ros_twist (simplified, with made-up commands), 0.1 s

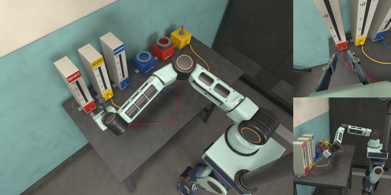R 592 391 174, 72 0 -69, 0 -100 0, 40. Base. Camera 83 503 1054, 40 -34 -85, -66 -75 -1

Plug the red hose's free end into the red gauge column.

finished: true
